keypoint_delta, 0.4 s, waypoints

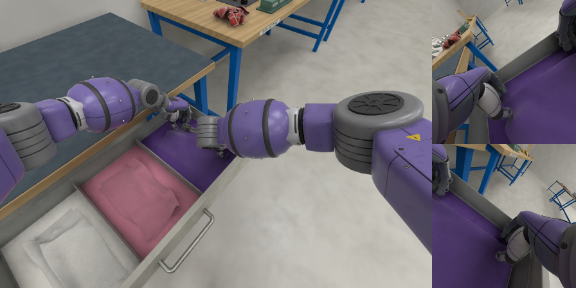R 32 550 371, -3 100 -3, 57 4 82, 35, tips 15 21 124, 21 72 125, 4 70 125, -12 70 122. L -129 552 488, -2 100 -3, -61 -4 -79, 37, tips 15 -21 124, 21 -73 125, 4 -72 126, -13 -72 122. Base. Head 6 54. Camera 1278, 0 81 58, 100 0 0

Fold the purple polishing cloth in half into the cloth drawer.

R500499499502502503507498511t500500499i500500499m500505500r500502500 L498498498510502510504498503t500499500i500500500m500499500r500499500 B500500500
